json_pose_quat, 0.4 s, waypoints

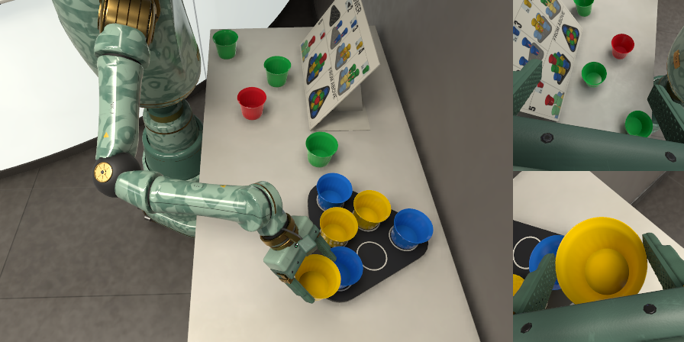R 386 -716 178, 55 -43 -72, -61 -80 1, 87. L 389 213 444, 4 -76 -65, -99 5 -11, 110. Base. Camera 248 -931 899, 4 55 -83, 100 -9 -1
{"right": {"position": [0.386, -0.716, 0.178], "rotation": [0.123, 0.878, -0.295, 0.356], "gripper": 0.087}, "left": {"position": [0.389, 0.213, 0.444], "rotation": [0.267, 0.609, -0.672, 0.326], "gripper": 0.110}, "base": [0.000, 0.000, 0.000]}

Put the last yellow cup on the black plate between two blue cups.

{"right": {"position": [0.525, -0.669, 0.187], "rotation": [0.125, 0.874, -0.305, 0.358], "gripper": 0.082}}
